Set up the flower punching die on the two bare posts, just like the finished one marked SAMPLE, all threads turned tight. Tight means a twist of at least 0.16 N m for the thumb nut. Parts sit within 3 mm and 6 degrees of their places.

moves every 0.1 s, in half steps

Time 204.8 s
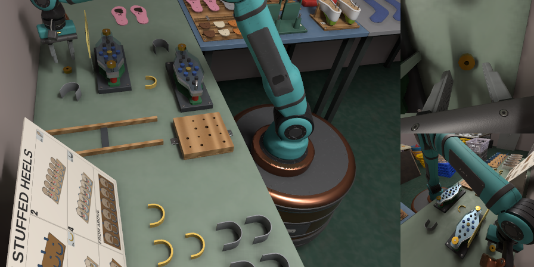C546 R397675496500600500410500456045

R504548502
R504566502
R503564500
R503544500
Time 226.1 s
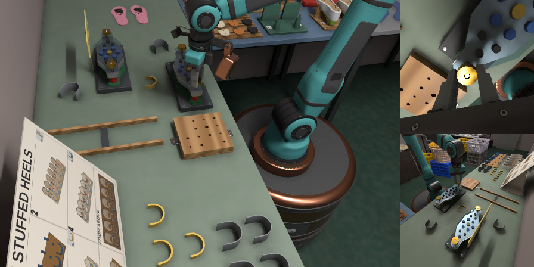C546 R511665461500600500543500590027

R501500502500618500500
R501500502500632500500
R503498503500638500500
R503498503500638500500
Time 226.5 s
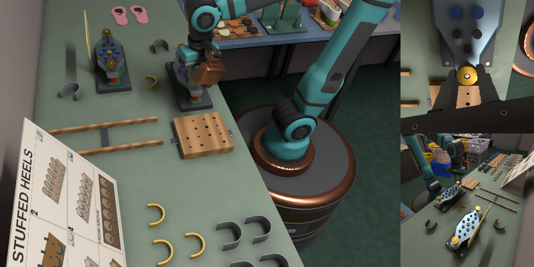C546 R511665461500600500592500539027

R503498503500640500500
R503498503500638500500
R503498503500640500500
R503500503500638500500
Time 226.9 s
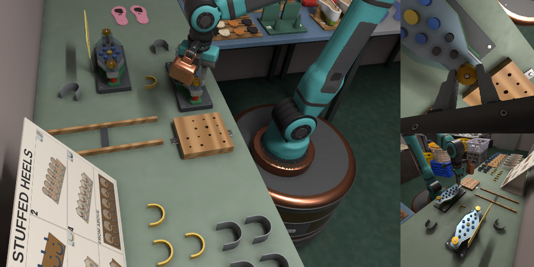C546 R511665461500600500593500462027

R503500503500640500500
R503500503500640500500
R503498503500640500500
R503498503500638500500
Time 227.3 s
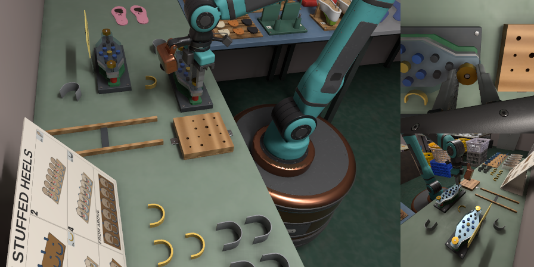C546 R511665461500600500538500408027

R503498503500638500500
R503498503500638500500
R503498503500640500500
R503498503500640500500
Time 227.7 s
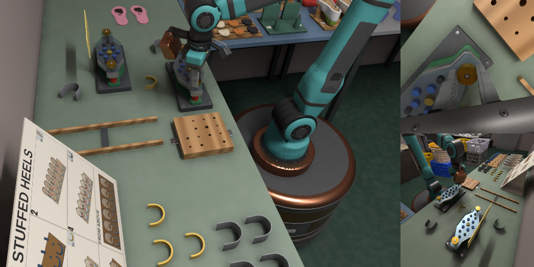C546 R511665461500600500462500407027

R503500503500640500500
R503500503500638500500
R503500503500638500500
R503500503500640500500
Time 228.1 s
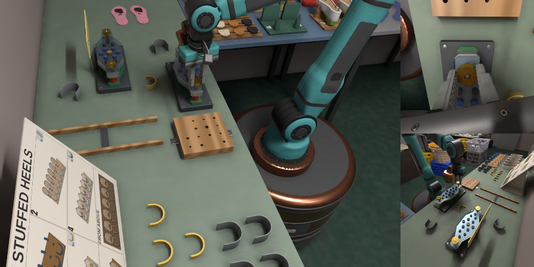C546 R511665461500600500408500461027

R501498502500640500500
R501498502500640500500
R501498502500638500500
R501498502500638500500
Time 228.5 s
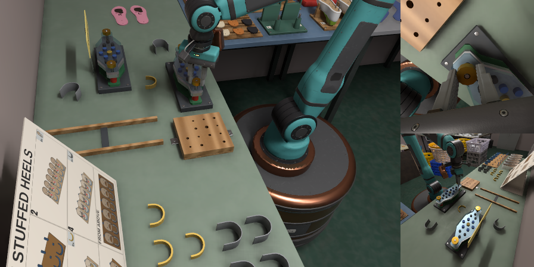C546 R511665461500600500408500538027

R501498502500638500500
R501498502500632500500
R501498502500596500500
hold
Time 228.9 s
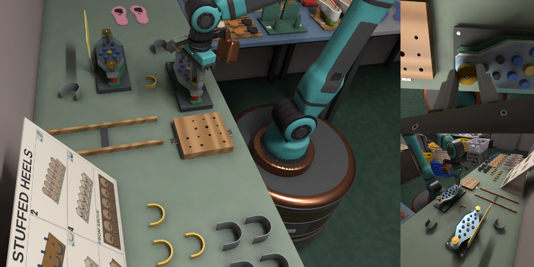C546 R511665461500600500451500587027

hold
hold
hold
hold
R501498502500500500510
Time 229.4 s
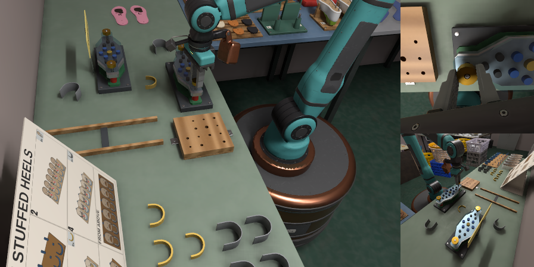C546 R511665461500600500455500589027

R501498502500500500508
hold
hold
R501498502500478500500
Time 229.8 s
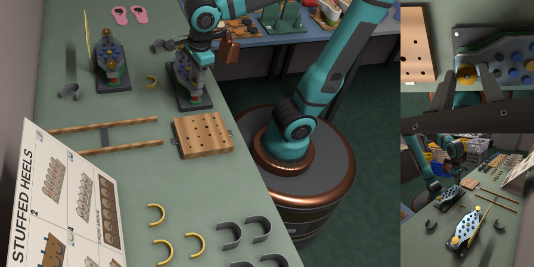C546 R511665461500600500455500589035

R501498502500436500500
R501498502500396500500
R501498502500372500500
R503498500500364500500
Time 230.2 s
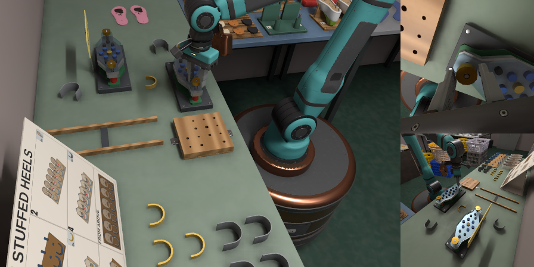C546 R511665461500600500414500551035

R503498500500364500500
R503498500500364500500
R501498502500362500500
R501500502498362501500
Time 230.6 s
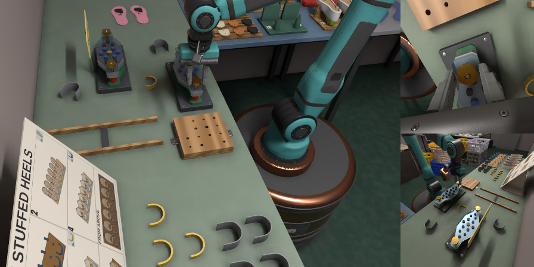C546 R511665461501600500403501476035

R501498502498362501500
R501498502498362501500
R501498502501362502500
R501498502501362502500
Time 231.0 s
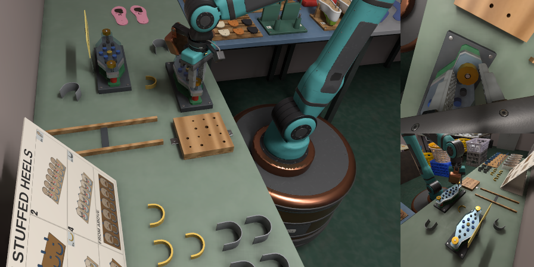C546 R511665461500600500448500414035

R503498500500364500500
R503498500500364500500
R501498502500364500500
R501498502498362501500
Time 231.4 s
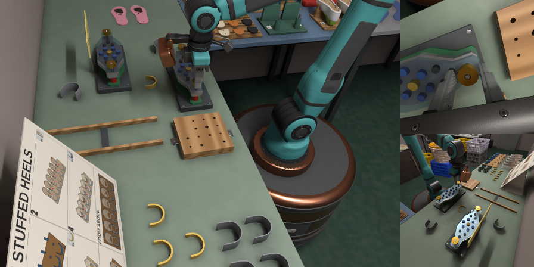C546 R511665461500600501523501403035

R501498502498362501500
R501498502499362498500
R501498502500362500500
R500498500500362500500
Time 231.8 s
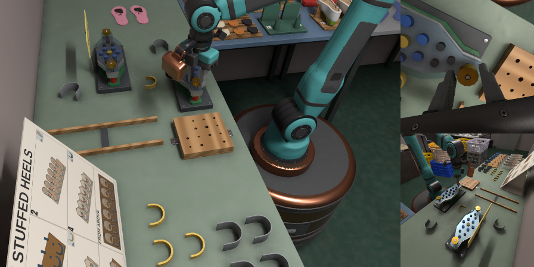C546 R511665461500600500585500448035

R503498500500362500500
R503498500500362500500
R501498502500364500500
R501498502499364498500
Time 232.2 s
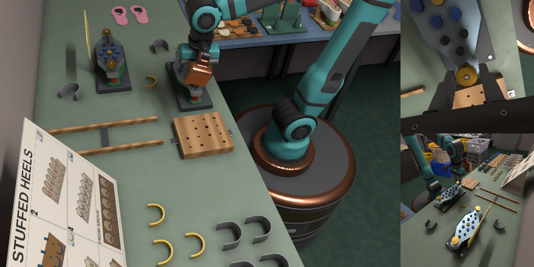C546 R511665461499600500597500524035

R501498502499364498500
R500498500500362500500
R500498500500362500500
R501498502500386500500
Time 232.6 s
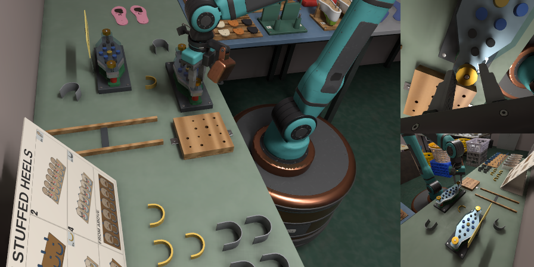C546 R511665461500600500552500585035

R501498502500428500500
hold
hold
hold
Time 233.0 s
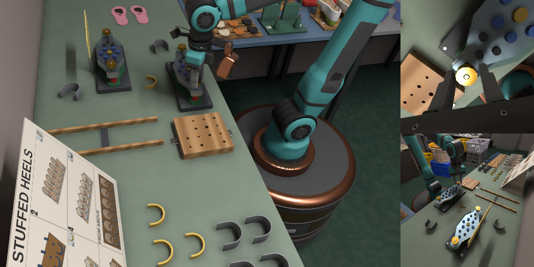C546 R511665461500600500532500595035

hold
R503498500500500500479
hold
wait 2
R503498503500506500500
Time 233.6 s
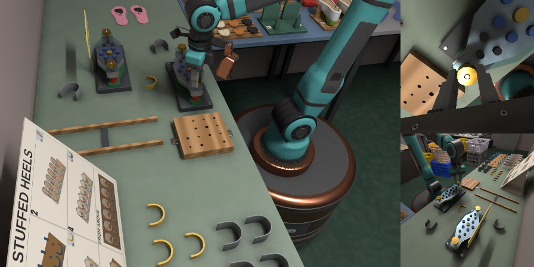C546 R511665461500600500532500595027

R503498503500542500500
R503498503500586500500
R503498503500620500500
R503498503500634500500
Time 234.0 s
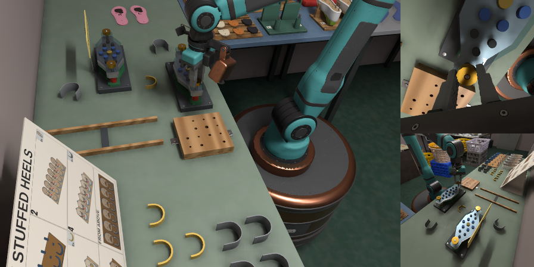C546 R511665461500600500564500577027

R503498503500638500500
R501498502500638500500
R501498502500638500500
R501498502500638500500
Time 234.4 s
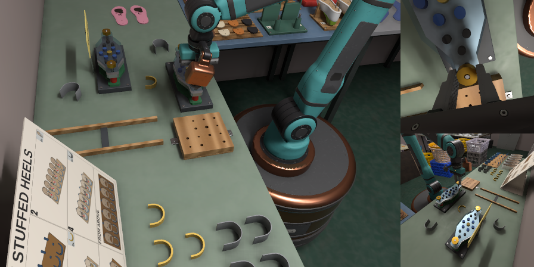C546 R511665461500600500600500510027

R501498502500640500500
R501498502500640500500
R501498502500638500500
R501498502500638500500
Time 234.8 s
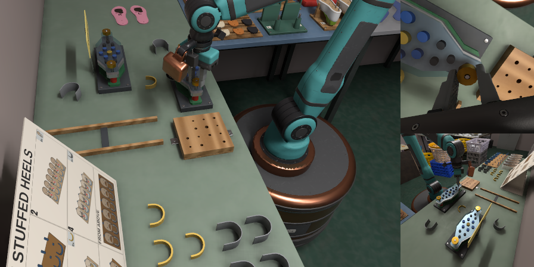C546 R511665461500600500577500436027

R501498502500638500500
R501498502500638500500
R501498502500638500500
R501498502500636500500
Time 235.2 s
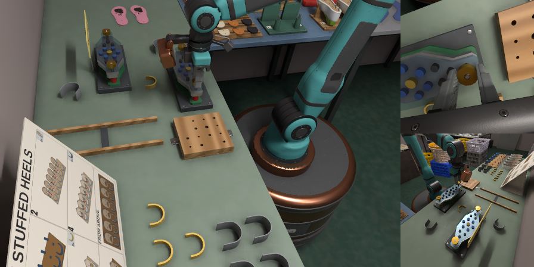C546 R511665461500600500509500400027

R501498502500636500500
R501498502500638500500
R503498503500638500500
R503498503500638500500
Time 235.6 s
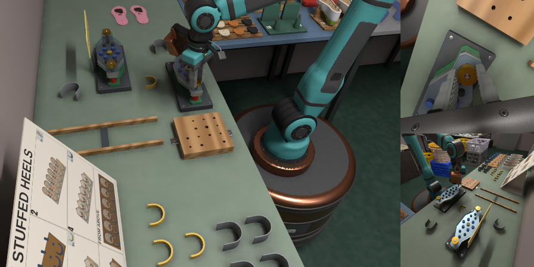C546 R511665461500600500436500423027

R503498503500638500500
R503498503500638500500
R503498503500638500500
R503498503500638500500
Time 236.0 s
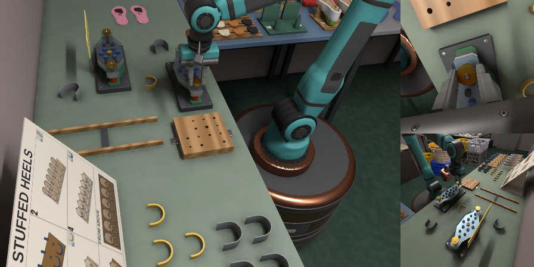C546 R511665461500600500400500491027

R503498503500638500500
R503498503500638500500
R503498503500638500500
R503498503500630500500
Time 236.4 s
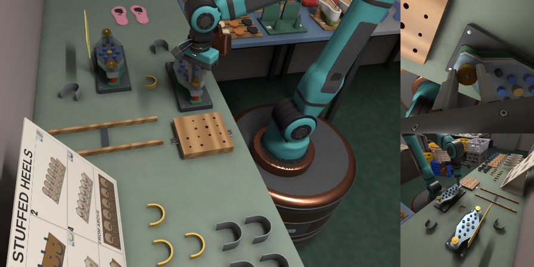C546 R511665461500600500423500564027

R503498503500594500500
hold
hold
hold
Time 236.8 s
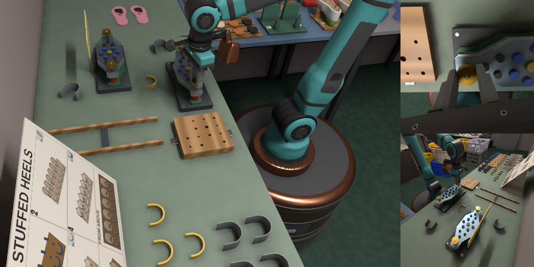C546 R511665461500600500455500589027

hold
hold
R503498503500500500510
R503498503500500500508
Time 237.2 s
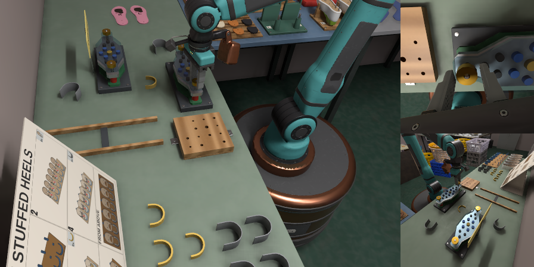C546 R511665461500600500455500590037

hold
hold
R500498500500476500500
R500498500500434500500
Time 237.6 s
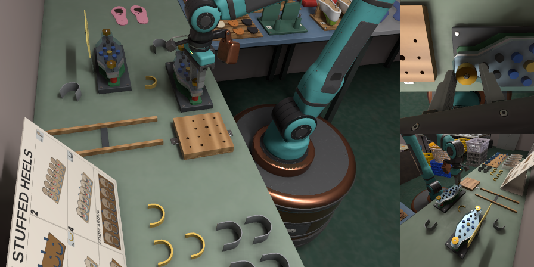C546 R511665461500600500450500587035

R501498502500396500500
R503498500500372500500
R503498500500364500500
R503498500501362502500
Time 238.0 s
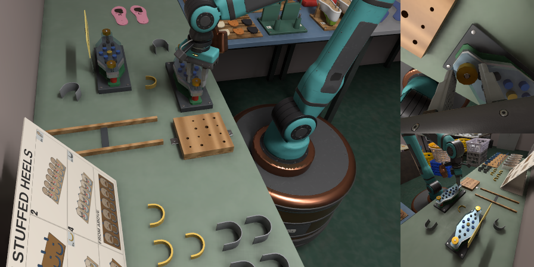C546 R511665461500600500406501534035

R501500502501362502500
R501498502500362500500
R501498502500362500500
R501498502500362500500
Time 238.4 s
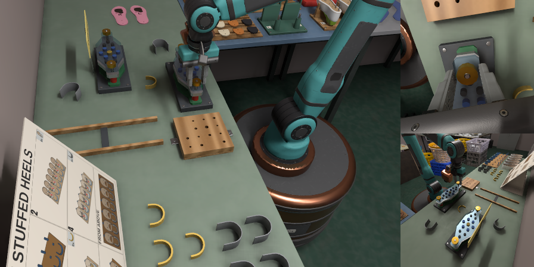C546 R511665461500600500410501457035

R503498500498362501500
R503498500498362501500
R501498502498362501500
R501498502500362500500
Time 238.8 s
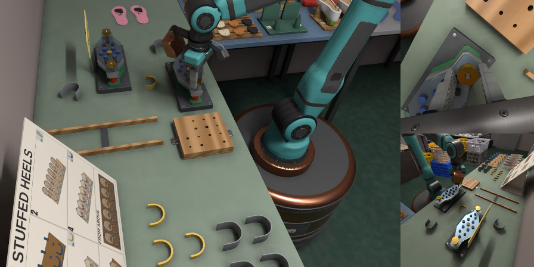C546 R511665461500600500467500406035

R501498502500362500500
R501498502500362500500
R501498502498364501500
R501498502498364501500
